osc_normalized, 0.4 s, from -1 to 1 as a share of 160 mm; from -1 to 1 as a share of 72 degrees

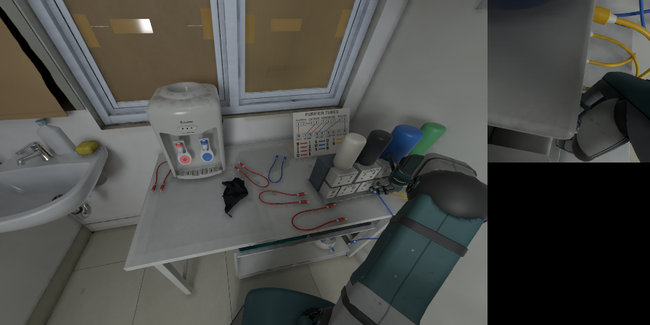R 625 -312 791, 24 46 -85, 12 -89 -45, 6, tips 11 38 123, 19 59 126, 5 58 127. Base. Camera 21 188 1397, 73 15 -66, 20 -98 0

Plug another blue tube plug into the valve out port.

[-0.045, -0.034, -0.006, 0.002, 0.002, -0.010, 1.00, 0.000, 0.000, 0.000, 0.000, 0.000, 0.000, 0.000, 0.000, 0.000, 0.001, 0.000, 0.001]
